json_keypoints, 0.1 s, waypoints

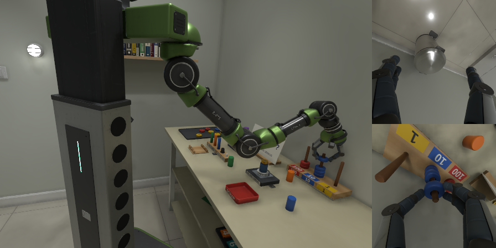R 490 -750 912, 26 6 -96, 0 100 6, 33, tips 0 -26 145, 12 25 147, -12 24 147. L 442 584 644, -15 26 -95, -95 23 21, 126, tips 0 75 145, 12 -74 147, -12 -74 147. Base. Camera -537 -591 1292, 84 46 -30, 49 -87 5
{"right": {"points": [459.1, -756.8, 1028.0, 490.1, -776.5, 910.6, 490.2, -723.2, 913.9], "thumb": [0.0, -26.2, 144.8], "index": [11.5, 24.7, 146.5], "middle": [-11.5, 24.1, 147.0]}, "left": {"points": [460.0, 553.0, 758.1, 372.5, 600.6, 659.1, 511.2, 566.9, 628.1], "thumb": [0.0, 75.2, 145.4], "index": [11.5, -74.1, 146.5], "middle": [-11.5, -74.1, 146.5]}, "base": [0.0, 0.0, 0.000]}

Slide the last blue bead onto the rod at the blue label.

{"right": {"points": [458.1, -755.9, 999.0, 489.7, -769.6, 882.4, 489.5, -730.5, 884.3], "thumb": [0.0, -15.8, 141.8], "index": [11.5, 16.4, 144.0], "middle": [-11.5, 14.2, 144.6]}, "left": {"points": [460.0, 553.2, 758.1, 372.5, 600.6, 659.0, 511.2, 566.9, 628.0]}, "base": [-0.1, -0.6, 0.000]}
